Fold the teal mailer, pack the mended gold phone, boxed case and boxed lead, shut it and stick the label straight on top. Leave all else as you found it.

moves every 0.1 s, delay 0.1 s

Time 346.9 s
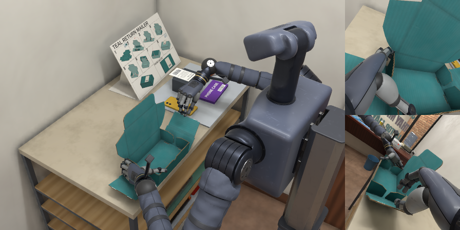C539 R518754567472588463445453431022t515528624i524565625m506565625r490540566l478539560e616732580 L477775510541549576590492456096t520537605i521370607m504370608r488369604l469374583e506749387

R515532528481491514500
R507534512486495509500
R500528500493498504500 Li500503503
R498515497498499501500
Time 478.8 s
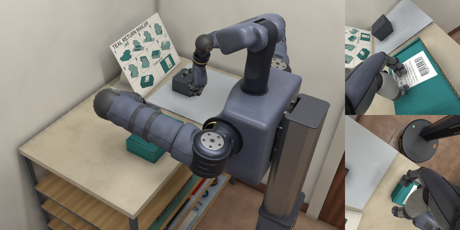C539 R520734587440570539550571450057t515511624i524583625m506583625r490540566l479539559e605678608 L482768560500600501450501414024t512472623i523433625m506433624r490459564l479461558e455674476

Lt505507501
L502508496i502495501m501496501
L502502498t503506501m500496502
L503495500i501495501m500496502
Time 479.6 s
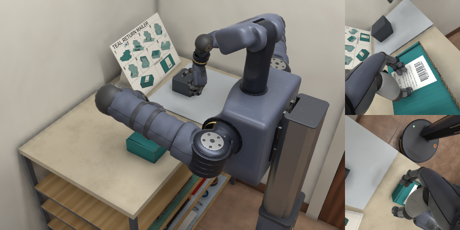C539 R520734588441570540550571450057t515511624i524583625m506583625r490540566l479539559e605678608 L487767561501600500452500412036t516479625i524428626m507428626r490459566l479461560e458671480

L500510500i500502500
L499508498i500501500
L500501497m500501501
L502495496t499497500
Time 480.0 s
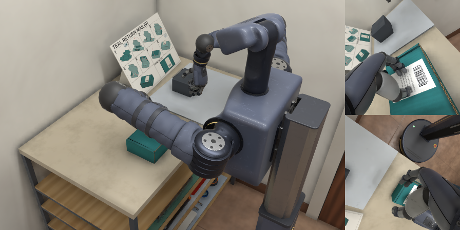C539 R520734587441570540550571450057t515511624i524583625m506583625r490540566l479539559e605678608 L487768561500600500452500412033t516478624i524430625m506429625r490459566l479461560e458671481

L507494494500500500500t499499500
L512497491
L511506492t500501500
L505512497
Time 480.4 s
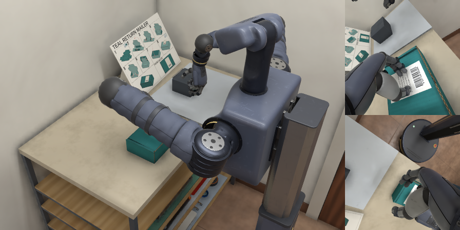C539 R520734588441570540550571450057t515511624i524583625m506583625r490540566l479539559e605678608 L490767559500600500452500412030t515476624i524430625m506430626r490459566l479461560e459667481

L500511500
L499507499m500498500
L500501498
L502494497t501499501m500497501
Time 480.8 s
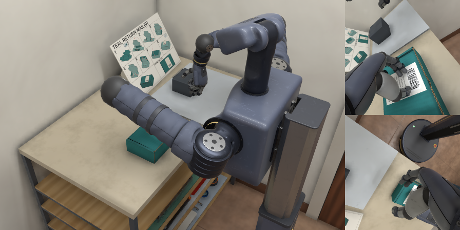C539 R520734587441570540550571450057t515511624i524583625m506583625r490540566l479539559e605678608 L492768558500600500452500412031t515477624i524430625m506431625r490459566l479461560e460667482

L508493494
L513497491m500500501
L511506492m500501500e503499504
L504513497e499508502
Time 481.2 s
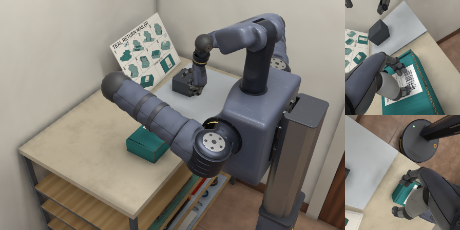C539 R520734588441570540550571450057t515511624i524583625m506583625r490540566l479539559e605678608 L495767556500600500452500412031t515476625i524430625m506429626r490459566l479461560e462663483

L500510500e498509501
L499508499t499500499
hold
Lt498500500
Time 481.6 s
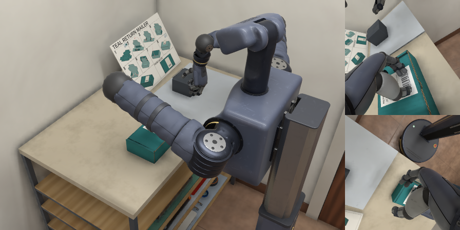C539 R520734587441570540550571450057t515511624i524583625m506583625r490540566l479539559e605678608 L496768555500600500453500412031t516477624i524430625m506430625r490459566l479461560e462664483

Lt498499500
Lm500499501
L499507499t498498500i500499500
L499501499t497498500m500499501
L499495498m500498501
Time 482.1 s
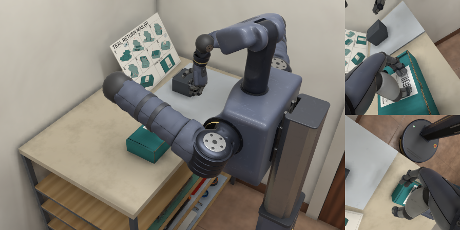C539 R520734587441570540550571450057t515511624i524583625m506583625r490540566l479539559e605678608 L496768555500600500453500412031t516477624i524430625m506430625r490459566l479461560e462664483

L499494499t499499500
Lt501501500m499500500e503494501
Lm500501500
Le505495504
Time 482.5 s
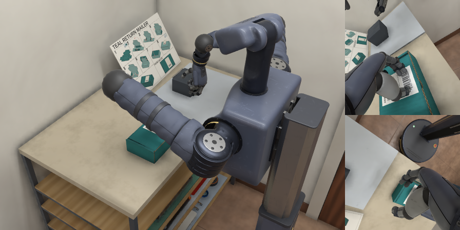C539 R520734587441570540550571450057t515511624i524583625m506583625r490540566l479539559e605678608 L496767555500600500452500412031t514476624i524430625m506429626r490459566l479461560e462662483

hold
Le504496503
hold
Le504496503
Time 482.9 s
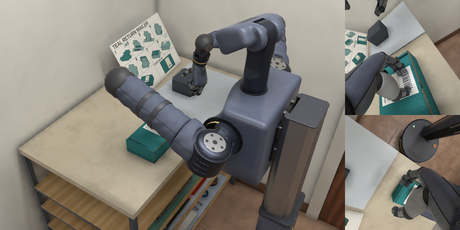C539 R520734588441570540550571450057t515511624i524583625m506583625r490540566l479539559e605678608 L496767555500600500452500412032t514477624i524430625m506430626r490459566l479461560e464660485

hold
Le504496503
hold
L496490496t501508500i500493500m500492500
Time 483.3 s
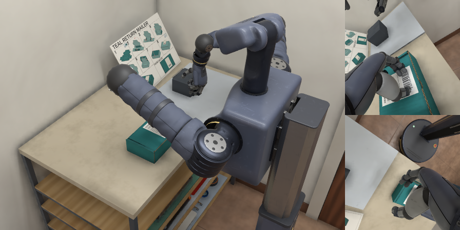C539 R520734588441570540550571450057t515511624i524583625m506583625r490540566l479539559e605678608 L496767555500600500452500412032t514477624i524430625m506430626r490459566l479461560e465659486

L490469486500498500500t501513500i500487500m500487500
L481458475500494500500t500511500i500489500
L473465464500488500500
L473479465500487500500
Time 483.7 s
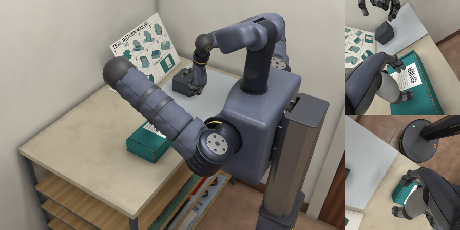C539 R520734588441570539550571450057t515511624i524583625m506583625r490540566l479539559e605678608 L488753545500600500461500408056t515488624i524418625m506417626r490459566l479461560e463645473

L482491477499491499500
L490497489499495499500
L493499493499496500500
L494499493500496501500
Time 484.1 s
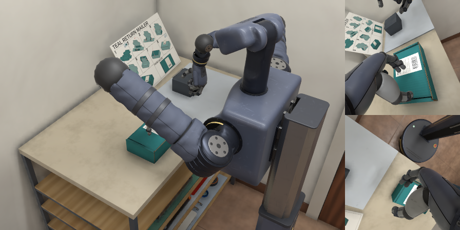C539 R520734588441570540550571450057t515511624i524583625m506583625r490540566l479539559e605678608 L482750538501600500471500404057t515489624i524417625m506417626r490459566l479461560e461641466

L493498491500496501500
L493498490500497500500
L493498492500497500500
L493498493500496500500
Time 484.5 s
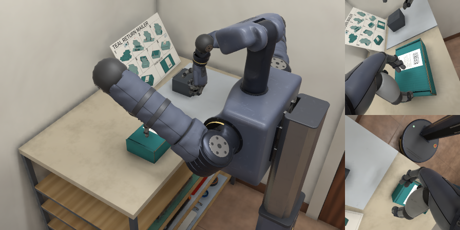C539 R520734587441570540550571450057t515511624i524583625m506583625r490540566l479539559e605678608 L479749534500600500476500403057t515489624i524417625m506417626r490459566l479461560e461640462

L493498492500496500500e495500488
L493498491500496500500e494502487
L492498490500496500500e494501486
L483496481500492500500e489502472
